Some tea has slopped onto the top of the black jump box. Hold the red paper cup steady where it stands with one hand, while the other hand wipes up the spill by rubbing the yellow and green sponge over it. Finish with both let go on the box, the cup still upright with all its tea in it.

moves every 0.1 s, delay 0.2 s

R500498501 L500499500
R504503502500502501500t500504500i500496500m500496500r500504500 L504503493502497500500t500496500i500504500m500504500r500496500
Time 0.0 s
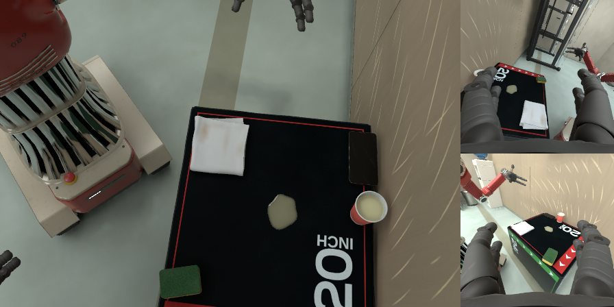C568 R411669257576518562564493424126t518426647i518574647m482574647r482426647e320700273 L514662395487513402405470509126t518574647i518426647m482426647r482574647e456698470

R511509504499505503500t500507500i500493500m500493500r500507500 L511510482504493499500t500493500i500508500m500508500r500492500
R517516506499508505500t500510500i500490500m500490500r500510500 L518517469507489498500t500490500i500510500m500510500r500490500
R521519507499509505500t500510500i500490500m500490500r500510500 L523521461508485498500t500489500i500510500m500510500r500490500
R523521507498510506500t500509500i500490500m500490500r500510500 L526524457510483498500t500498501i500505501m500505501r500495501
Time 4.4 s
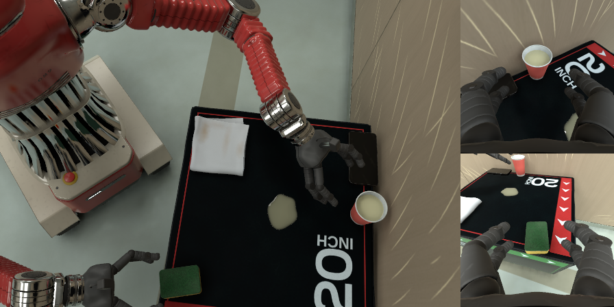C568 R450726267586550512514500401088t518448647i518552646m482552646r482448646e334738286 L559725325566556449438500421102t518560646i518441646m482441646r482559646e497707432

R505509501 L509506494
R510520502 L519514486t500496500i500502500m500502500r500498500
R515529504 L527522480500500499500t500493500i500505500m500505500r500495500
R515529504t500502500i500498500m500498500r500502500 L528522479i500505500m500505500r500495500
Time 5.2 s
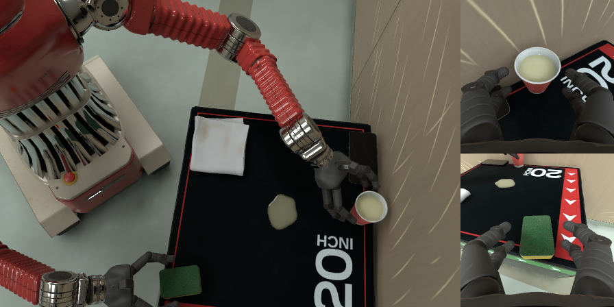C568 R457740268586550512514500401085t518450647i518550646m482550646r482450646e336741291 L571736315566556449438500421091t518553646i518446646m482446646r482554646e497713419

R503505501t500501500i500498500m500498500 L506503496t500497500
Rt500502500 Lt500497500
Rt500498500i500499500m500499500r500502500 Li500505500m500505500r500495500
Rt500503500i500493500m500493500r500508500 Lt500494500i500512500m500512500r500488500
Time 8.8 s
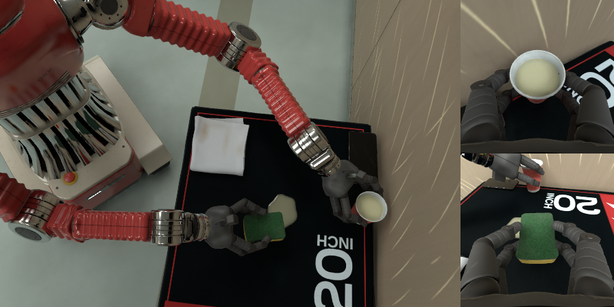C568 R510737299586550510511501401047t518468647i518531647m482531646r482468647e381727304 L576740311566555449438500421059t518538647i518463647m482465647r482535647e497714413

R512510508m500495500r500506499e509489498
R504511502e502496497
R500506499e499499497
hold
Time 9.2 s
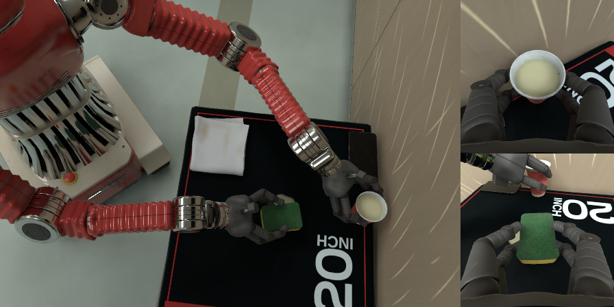C568 R521740306586550509510501401047t518468647i518531647m482532647r482469646e389718303 L576740311566555449438500421059t518538647i518463647m482465647r482535647e497714413

R499498500m500493499
Rr500505500
R499500500
R500505500
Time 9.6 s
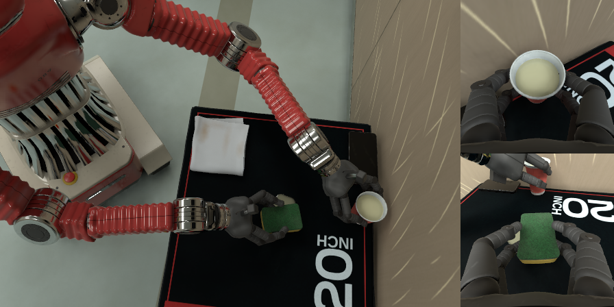C568 R521741306586550509510501401047t518468647i518531647m482532647r482469646e388718302 L576740311566555449438500421059t518538647i518463647m482465647r482535647e497714413

R500511500
R499512501
R498510502m500493498
R495505509
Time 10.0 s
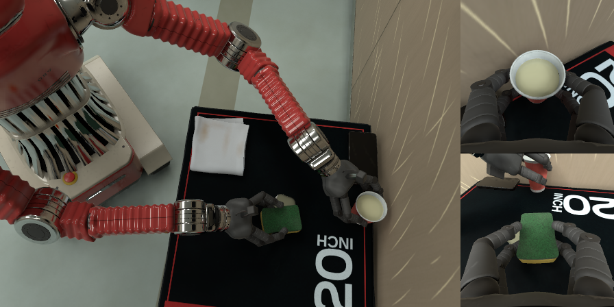C568 R521745305586550509510501401047t518468647i518531647m482532647r482468647e388718302 L576740311566555449438500421059t518538647i518463647m482465647r482535647e497714413

R492502518
R492501526
R496500529r500504499e498508512
R502500527m500490499e504500508
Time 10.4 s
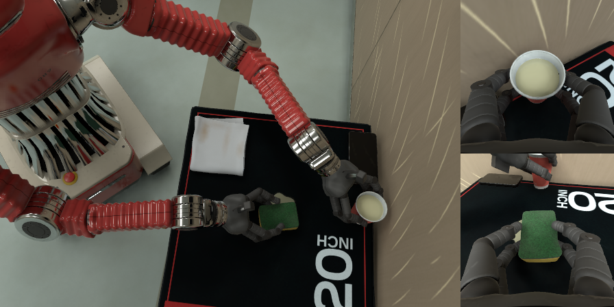C568 R519746310586549509510500401047t518468647i518531647m482534647r482470647e387721304 L576740311566555449438500421059t518538647i518463647m482465647r482535647e497714413

R507500523r500503499e508493504
R510500514m500489498r500502499e512489501
R513500504m500488499r500501500e513485499
R513500492e513482493
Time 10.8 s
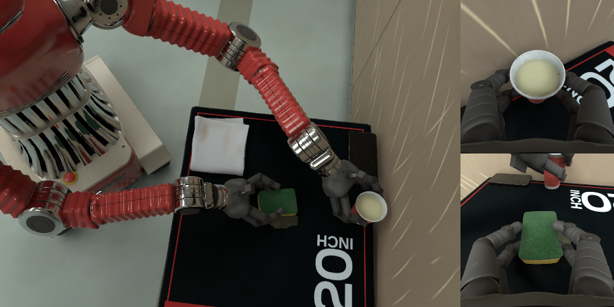C568 R520746319586550509510500401047t518468647i518531647m482534646r482471646e387722308 L576740311566555449438500421059t518538647i518463647m482465647r482535647e497714413

R511499483m500490499r500502500e511481491
R508499476m500493499e507485489
R503499472m500496499e503489488
R498500473m500498500r500508499e498495487
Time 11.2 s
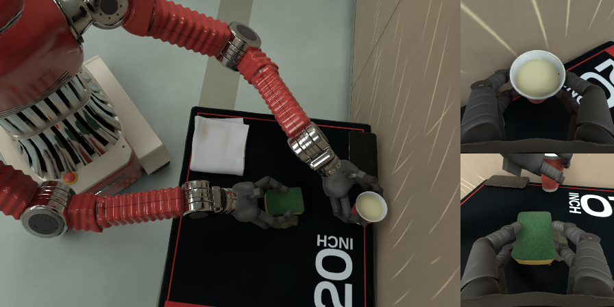C568 R525747315586550509510501401047t518468647i518531647m482526646r482465647e392716305 L576740311566555449438500421059t518538647i518463647m482465647r482535647e497714413

R493499479m500499500r500510499e493501487
R489500487m500500501r500511499
R486500497m500501500r500512499
R485500508r500512498
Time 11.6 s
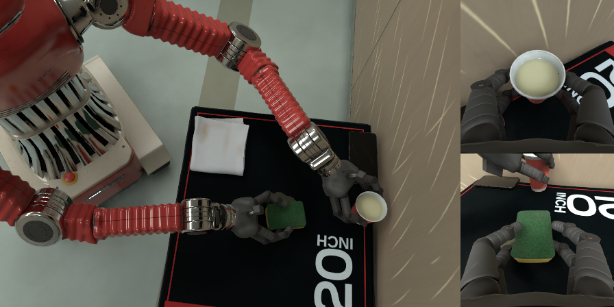C568 R524747306586549509510501401047t518468647i518531647m482527646r482464647e392713300 L576740311566555449438500421059t518538647i518463647m482465647r482535647e497714413

R487499517m500499499
R491499525
R496499529m500494499
R502499528m500492499r500504499
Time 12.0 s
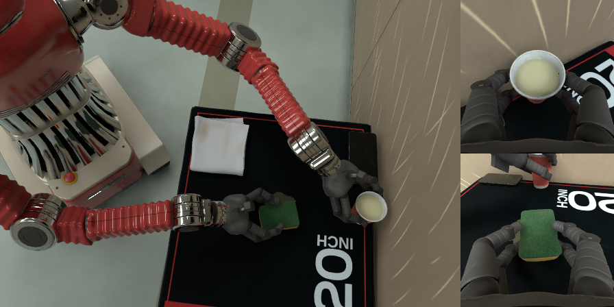C568 R519747310586549509510500401047t518468647i518531647m482535647r482471646e387718299 L576740311566555449438500421059t518538647i518463647m482465647r482535647e497714413

R507499523m500491499r500503500
R511499513m500490499r500502500e511492510
R513499504m500489498r500501500e513488505
R512499492m500489498r500501500e512486500
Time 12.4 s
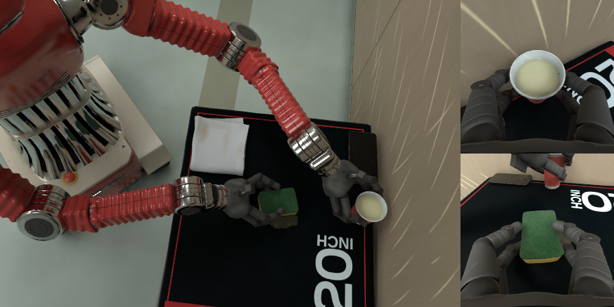C568 R520747318586550509510500401047t518468647i518531647m482536647r482473646e387721305 L576740311566555449438500421059t518538647i518463647m482465647r482535647e497714413

R511499483r500501500e510485496
R508499475m500492499
R503499472m500494500
R497499474m500496500r500507499
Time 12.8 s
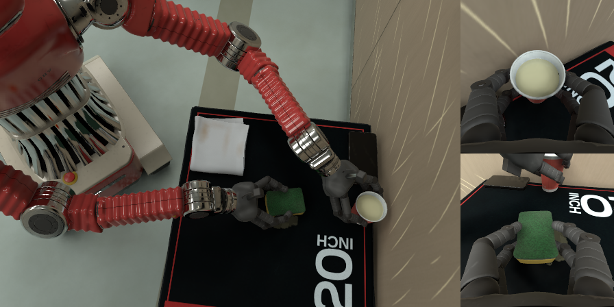C568 R525747315586550509510501401047t518468647i518531647m482529646r482466647e392715305 L576740311566555449438500421059t518538647i518463647m482465647r482535647e497714413

R492499479m500497500r500508499
R489500488m500498500r500509499
R485499497m500499500r500510498
R474494503
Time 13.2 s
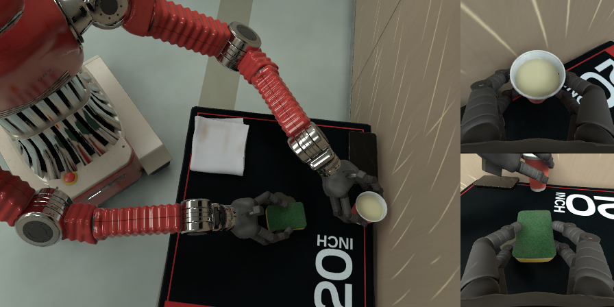C568 R524746306586550509510501401047t518468647i518531647m482528646r482465647e392713300 L576740311566555449438500421059t518538647i518463647m482465647r482535647e497714413

R463489505m500498499r500509498e467525483
R457488507r500508499e463527487
R456492508500500500500e462527493
R460498507r500507499 L499499500
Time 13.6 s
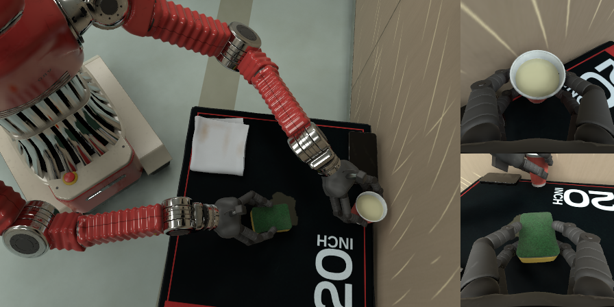C568 R512744306586550509510500401047t518468647i518531647m482532647r482469646e382721295 L576740311566555449438500421059t518538647i518463647m482465647r482535647e497714413

R465501505
R473504505m500494499r500506499
R481505504r500505499
R490503502
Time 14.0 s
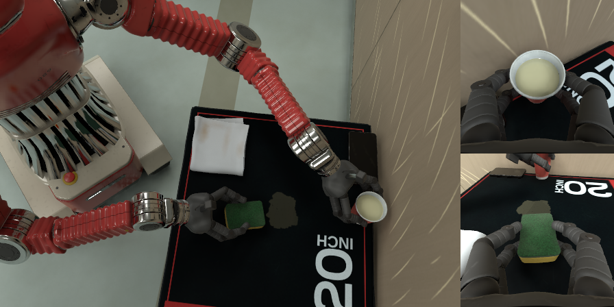C568 R497744309586550509510500400047t518468647i518531647m482533647r482470646e368731293 L576740311566555449438500421059t518538647i518463647m482465647r482535647e497714413

R496500501m500493499
hold
Rr500504499
Rt500498500i500502500m500495499r500502499 Lt500498500i500503500m500501500
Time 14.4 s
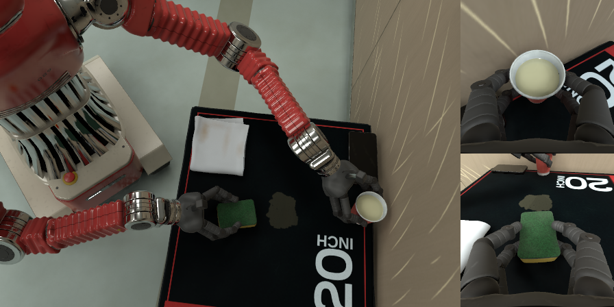C568 R493746309586550509510501400047t518468647i518531647m482533647r482470646e363733293 L576740311566555449438500421059t518538647i518463647m482465647r482535647e497714413

Rt500495500i500506500m500499499r500498500 Lt500499500i500501500m500501500
Rt500492500i500509500m500503499r500493500 Lt500501500i500499500m500499500r500501500
Rt500490500i500511500m500508499r500489500
Rt500492500i500509500m500509500r500489500 Lt500501500i500499500m500498500r500502500
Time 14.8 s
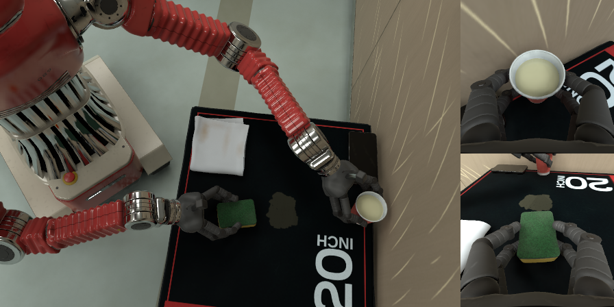C568 R493746310586550509510501401051t518466647i518533647m482533647r482468646e363733293 L576740311566555449438500421059t518538647i518462647m482465647r482535647e497714413

Rt500495500m500509500r500490500 Lt500501500i500499500r500502500
Rm500505500r500496500 Lt500503500i500497500m500497500r500504500
Rm500502500 Lt500507500i500494500m500492500r500508500
Rr500501500 Lt500509500i500491500m500489500r500511500
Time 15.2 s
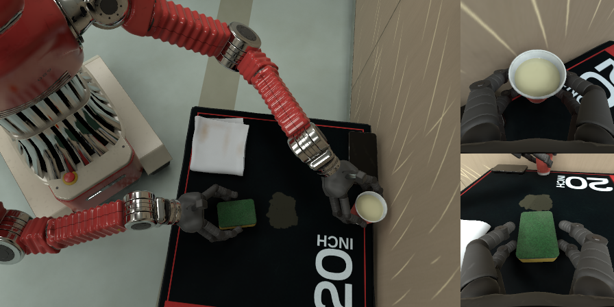C568 R493746310586550509510501401072t518456647i518544647m482544646r482455647e363733293 L576740311566555449438500421063t518539647i518461647m482464647r482536646e497714413

Lm500490500
Rr500501500 Lr500506500
hold
R499497500t500498500i500502500m500501500r500499500 L499497502t500501500i500498500m500498500r500502500
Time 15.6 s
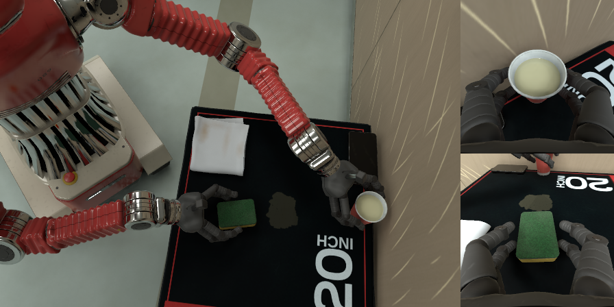C568 R493746310586550509510501401073t518456647i518544647m482545646r482455647e363733293 L576740311566555449438500421078t518548647i518453647m482454647r482546647e497714413

R495488500t500494500i500505500m500505500r500496500 L492494507t500504500i500495500m500495500r500505500
R489477499t500492500i500507500m500507500r500493500 L484490513t500508500i500492500m500492500r500508500
R482467498t500494500e493497487 L477486517t500510500i500490500m500490500r500510500
R478463497e491495484 L474483520
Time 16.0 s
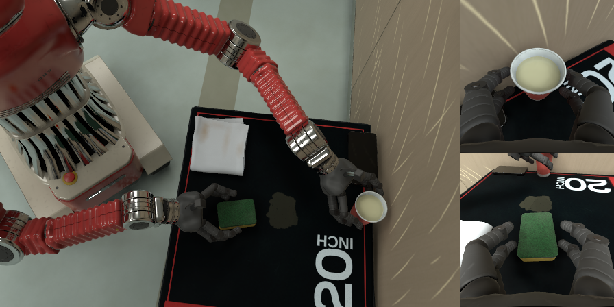C568 R492743309586550509510501401079t518452647i518547647m482547646r482453647e362733293 L574739313566555449438501421086t518551647i518449647m482449647r482550647e497714415

R475463497e490495485 L473479521
R474465498e489496487 L474475520r500502500
R476471498e490497489 L476473518
R481477498e493497491 L479472516
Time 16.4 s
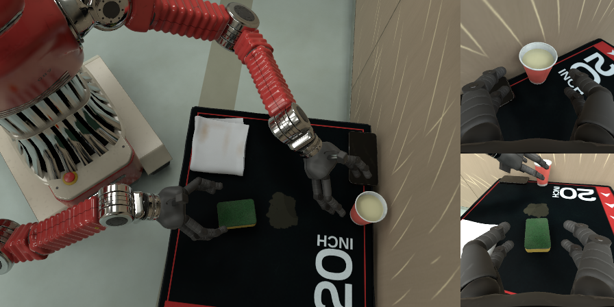C568 R482729308586550509510501400087t518448647i518551647m482551646r482448647e359732287 L563732321566555449438501421102t518559647i518441647m482441647r482559647e496711426

R487484499e495497493 L483475513
R491488500 L487480510
R495493500 L492486507
L494491505
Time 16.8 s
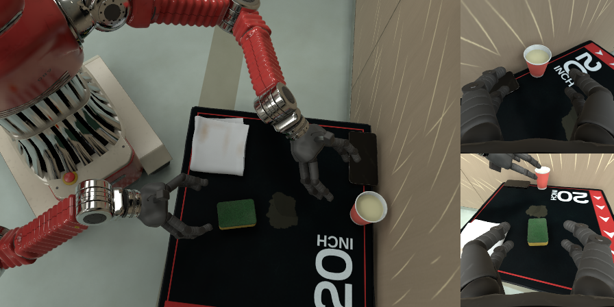C568 R475721308586550509510501401087t518448647i518551647m482551646r482448647e355731284 L555722327566555449438500421103t518559647i518441647m482441647r482559647e497705436

L497493503
hold
hold
hold
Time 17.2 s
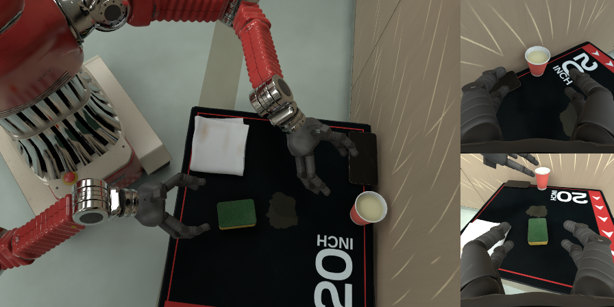C568 R474720308586550509510501401087t518448647i518551647m482551646r482448647e355730283 L553719329566555449438500421103t518559647i518441647m482441647r482559647e497702438

hold
hold
hold
hold
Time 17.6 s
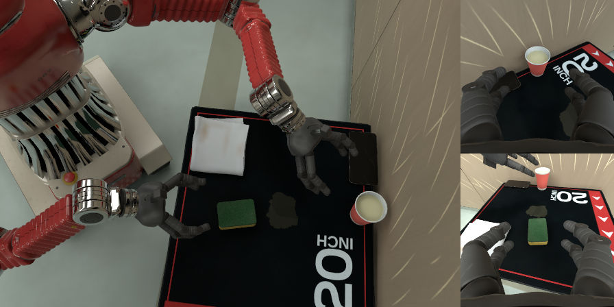C568 R474720308586550509510501401087t518448647i518551647m482551646r482448647e355730283 L553719329566555449438500421103t518559647i518441647m482441647r482559647e497702438

hold
hold
hold
hold
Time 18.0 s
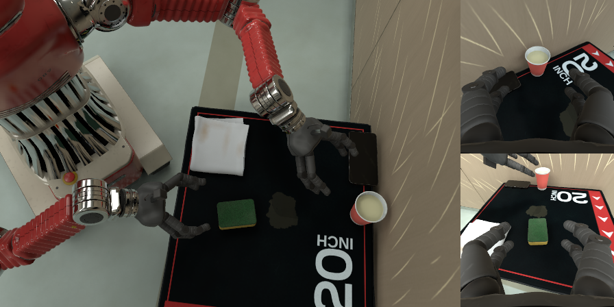C568 R474720308586550509510501401087t518448647i518551647m482551646r482448647e355730283 L553719329566555449438500421103t518559647i518441647m482441647r482559647e497702438

hold
hold
hold
hold
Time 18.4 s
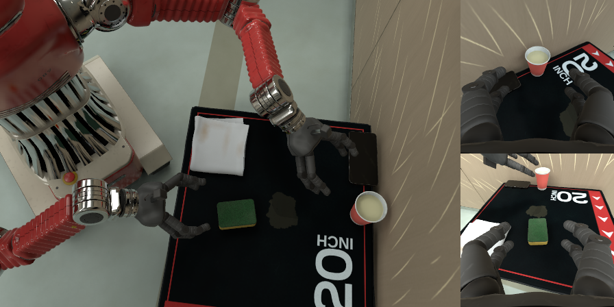C568 R474720308586550509510501401087t518448647i518551647m482551646r482448647e355730283 L553719329566555449438500421103t518559647i518441647m482441647r482559647e497702438

hold
hold
hold
hold
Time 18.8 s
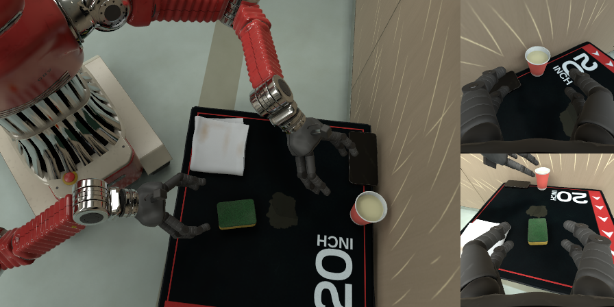C568 R474720308586550509510501401087t518448647i518551647m482551646r482448647e355730283 L553719329566555449438500421103t518559647i518441647m482441647r482559647e497702438

done
